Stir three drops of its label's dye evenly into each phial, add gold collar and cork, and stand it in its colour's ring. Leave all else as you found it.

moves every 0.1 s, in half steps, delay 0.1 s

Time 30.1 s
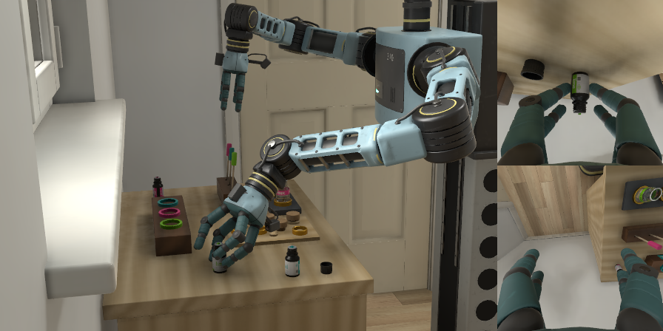C515 R486580708483599499506500400111t519434631i519566631m481566631r481434631e535545771 L482621548442567454562500421023t519519631i519480632m481471631r481529631e581566542

Li500510497
Li500511496
hold
hold
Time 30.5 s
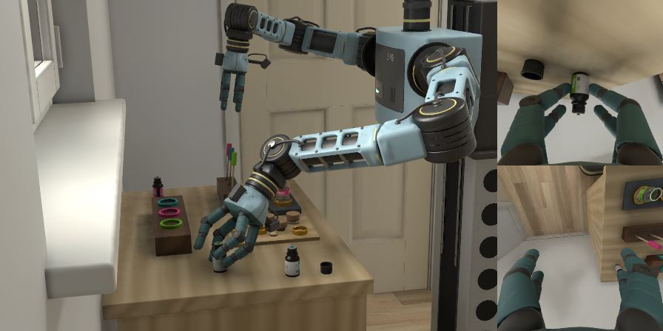C515 R486580708483599499506500400111t519434631i519566631m481566631r481434631e535545771 L482621548442567454562500421022t519519630i519481631m481471631r481529631e581566542

L502478504496504498500
L505456512491512495500
L510434541481528488500
L517426575470544481500
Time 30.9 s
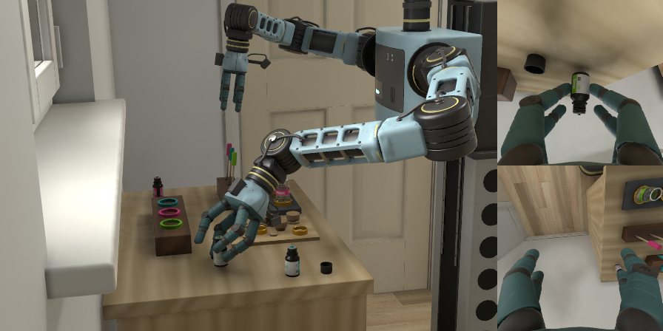C515 R486580708483599499506500400111t519434631i519566631m481566631r481434631e535545771 L482617549441567455559497419022t519519630i519481631m481471631r481529631e582565542

L522428598461556476500e490476499
L525436606455562472500
L524444604453566471500
L524448600451568471500
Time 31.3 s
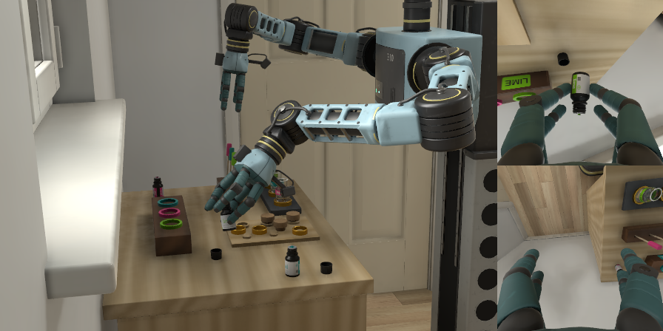C515 R486580708483599499506500400111t519434631i519566631m481566631r481434631e535545771 L485605565437566459528470409022t519519630i519481631m481471631r481529631e581561542

L521452594451568473500
L521456592449568475500
L521464590449568477500
L521470590448568479500
